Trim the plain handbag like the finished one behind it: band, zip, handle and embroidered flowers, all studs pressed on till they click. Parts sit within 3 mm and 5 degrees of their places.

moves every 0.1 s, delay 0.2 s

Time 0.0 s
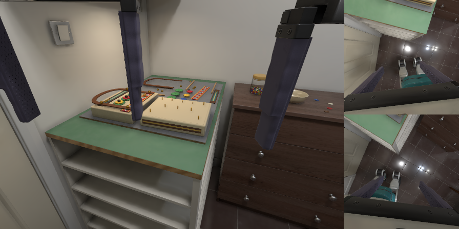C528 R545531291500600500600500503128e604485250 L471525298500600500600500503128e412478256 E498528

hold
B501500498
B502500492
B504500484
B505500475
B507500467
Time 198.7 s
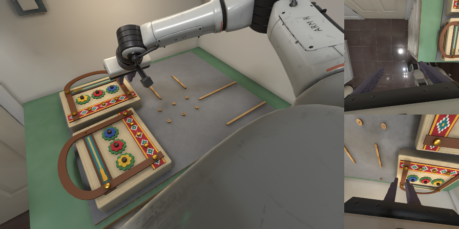C548 R456595386467578553415500447026e550523343 L392562240500600500575500566128e390501165 E459548

R504507549
R504512548501500501500
R504516546502500502500
R504518546
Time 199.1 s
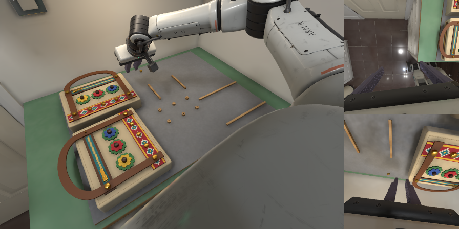C548 R458598408467577554415500447026e548527344 L392562240500600500575500566128e390501165 E459548

R503518545
R502517540501500501500
R502516532
R501514518
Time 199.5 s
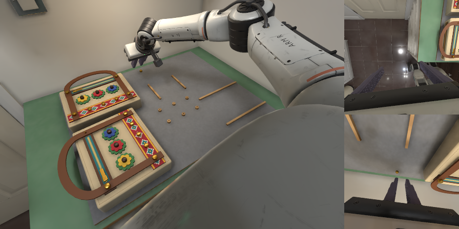C548 R460606427465576555415500447026e539536343 L392562240500600500575500566128e390501165 E459548

R500512506501500500500
R499507501
R499504500
hold
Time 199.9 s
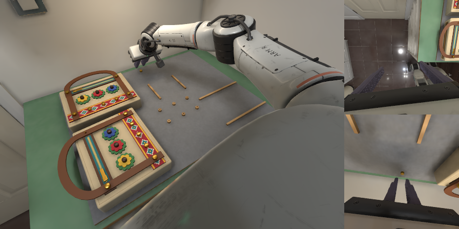C548 R460610432465575556415500447026e535541343 L392562240500600500575500566128e390501165 E459548

hold
hold
R500504500
R500508501
R500511501
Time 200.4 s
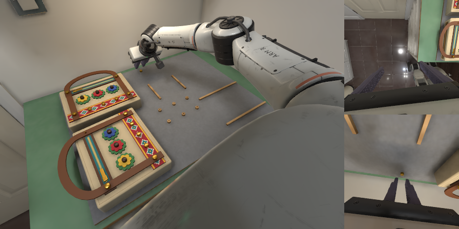C548 R460611432465575556415500447026e534541343 L392562240500600500575500566128e390501165 E459548

R500511500
R500508500
R500504500
R500503500
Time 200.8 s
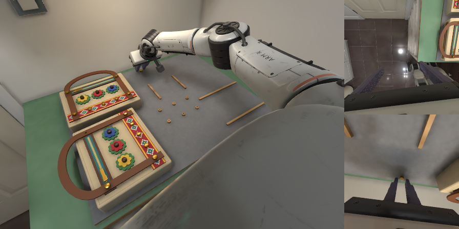C548 R460616433465575556415500447026e533544342 L392562240500600500575500566128e390501165 E459548

hold
hold
R500500500500500500474
hold
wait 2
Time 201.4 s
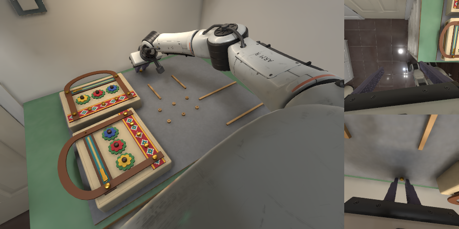C548 R460616433465575556415500447026e533544342 L392562240500600500575500566128e390501165 E459548

hold
hold
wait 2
R500492499
R499482495
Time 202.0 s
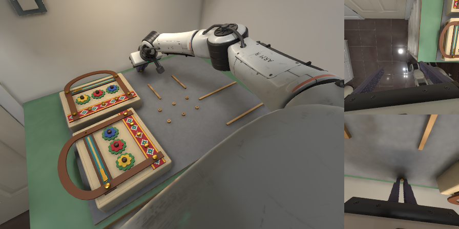C548 R460616433465575556415500447012e533544342 L392562240500600500575500566128e390501165 E459548

R495476481
R491474466e522470505
R489475457e520469502
R488476454
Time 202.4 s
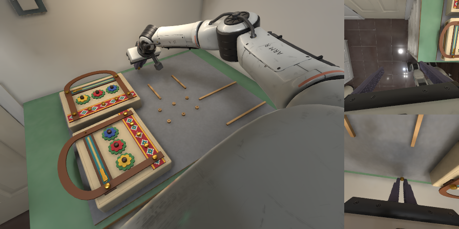C548 R458607425465575556415500447012e539536344 L392563240500600500575500566128e390502165 E459548

R488477453
R488478453
R487485451
R486493449
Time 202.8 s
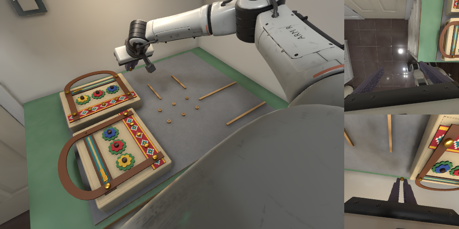C548 R453597404465575556415500447012e545526344 L392563240500600500575500566128e390502165 E459548

R486498449e492491498
R486500449
R486500448
R486501448
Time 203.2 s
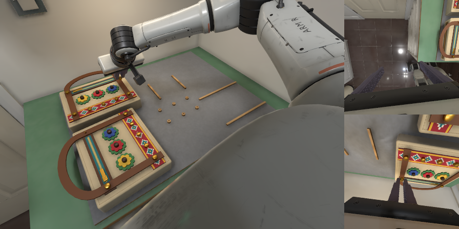C548 R447595382465575556415500447012e542522343 L392562240500600500575500566128e390501165 E459548

R486501449
R486501449e475496495
R486501449e471495493
R487501449e469496491
